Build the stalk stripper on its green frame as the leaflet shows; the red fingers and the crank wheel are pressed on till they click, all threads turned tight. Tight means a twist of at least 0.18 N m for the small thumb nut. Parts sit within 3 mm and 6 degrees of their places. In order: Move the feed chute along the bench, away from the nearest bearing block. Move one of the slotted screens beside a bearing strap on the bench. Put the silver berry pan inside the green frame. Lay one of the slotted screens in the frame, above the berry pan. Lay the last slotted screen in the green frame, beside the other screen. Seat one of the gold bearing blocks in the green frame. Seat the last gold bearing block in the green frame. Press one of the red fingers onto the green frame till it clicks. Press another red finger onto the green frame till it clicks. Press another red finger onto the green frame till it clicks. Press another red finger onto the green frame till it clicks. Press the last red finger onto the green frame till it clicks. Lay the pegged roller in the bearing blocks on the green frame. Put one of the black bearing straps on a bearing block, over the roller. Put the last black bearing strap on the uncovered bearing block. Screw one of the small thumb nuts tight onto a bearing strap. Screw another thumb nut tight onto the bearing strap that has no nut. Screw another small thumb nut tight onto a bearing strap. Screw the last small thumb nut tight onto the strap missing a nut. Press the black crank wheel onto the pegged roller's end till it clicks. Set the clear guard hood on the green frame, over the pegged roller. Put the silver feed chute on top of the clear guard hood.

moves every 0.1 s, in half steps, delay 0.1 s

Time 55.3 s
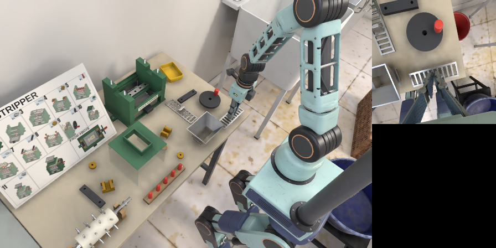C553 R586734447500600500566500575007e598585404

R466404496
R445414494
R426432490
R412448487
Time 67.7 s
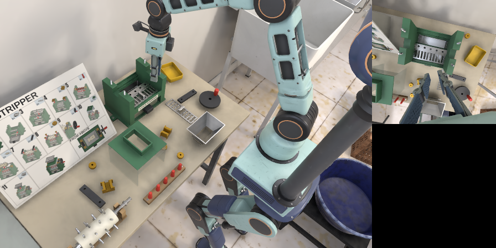C553 R505697454500600500519500598025e571588412

R535500498500462500500
R535500498500462500500
R534506501500464500500
R536516500499464498500
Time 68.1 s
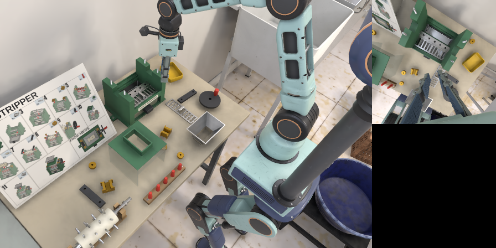C553 R514697454500600500486500599025e578584411

R536526500499462498500
R536536500500462500500
R535544498500462500500
R535548498500462500500
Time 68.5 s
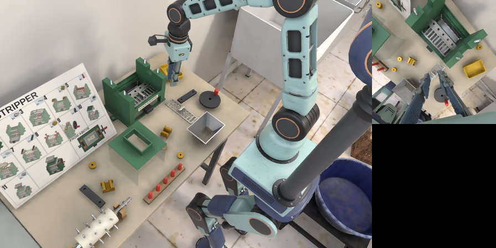C553 R521703454500600500462500592025e580584412

R536550500500462500500
R536550500500462500500
R534554501500464500500
R529560500501470502500
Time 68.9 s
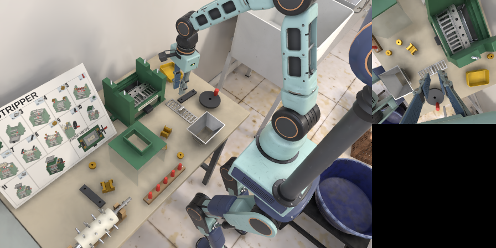C553 R530715454500600500434501575025e581585417

R521556498501478502500
R512544499502488499500
R504530499
R502518499500500500500
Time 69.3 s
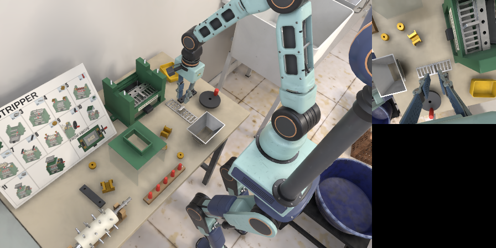C553 R534725453500600500424500565025e578588421

R500510500
R500506500
R500504500
hold
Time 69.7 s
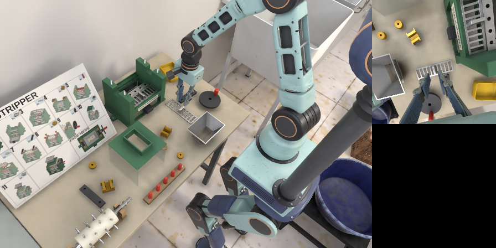C553 R534728453500600500424500565025e577589422

hold
hold
R501520502
R501540502
R501548502
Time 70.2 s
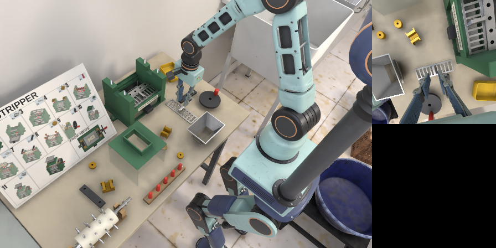C553 R534730453500600500424500565025e576590423

R501544502
R500536500
R500524500
R500514500
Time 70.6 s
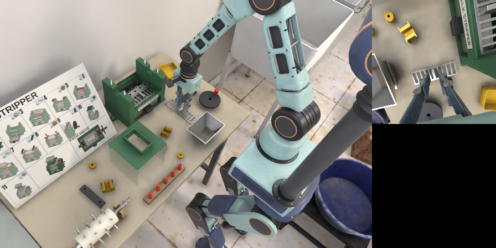C553 R534740454500600500424501565025e571595428

R500510500
R500506500
hold
hold
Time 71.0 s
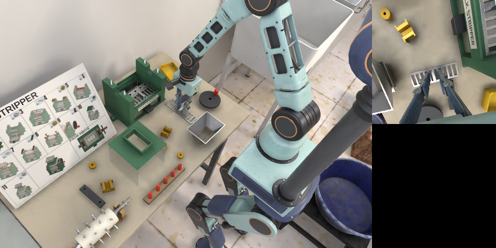C553 R534742454500600500424500565025e569596429

R500500500500502500475
hold
hold
hold
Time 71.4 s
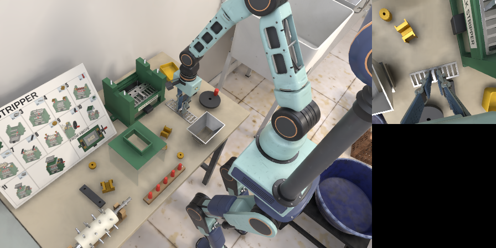C553 R534742454500600500424500566008e569596429

hold
hold
hold
hold
R500474500
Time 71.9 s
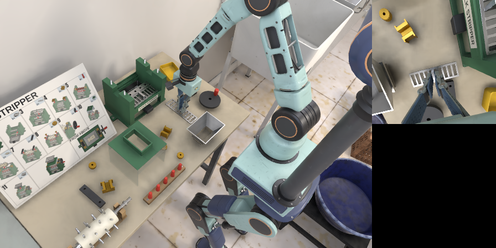C553 R534742454500600500424500566007e569596429

R500444500
R500414500
R500400500
R500394500
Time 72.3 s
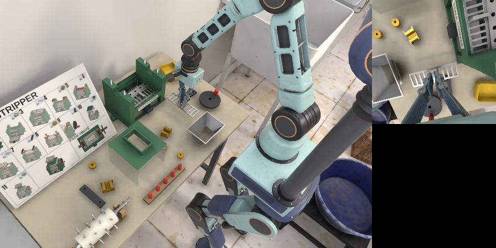C553 R534725454500600500425500566007e579588421

R499392498
R493394497500504500500
R483398492500510500500
R466418485499522498500
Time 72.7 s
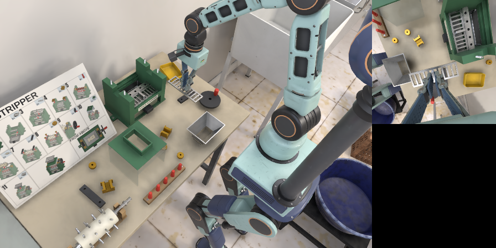C553 R533705453500600501426499568007e587582412

R451442477499532498500
R446470476500536500500
R447488478500536500500
R446494481498538501500
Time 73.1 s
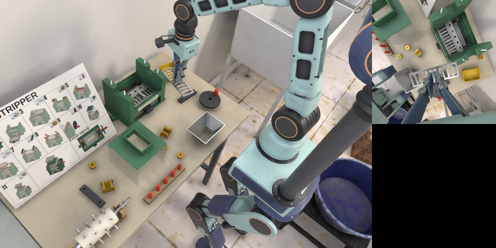C553 R523694449501600501444500583007e588580407

R447494485498538501500
R448494491500538500500
R449494496501538502500
R451494499501536502500
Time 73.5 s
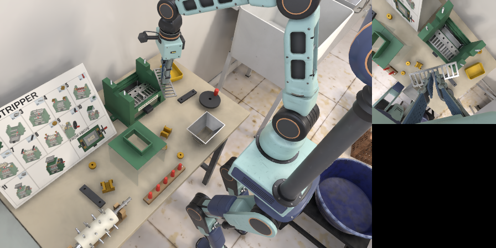C553 R511693446501600500471500596007e581583409

R452492501500536500500
R453494505500536500500
R452494511501538502500
R455494516501538502500
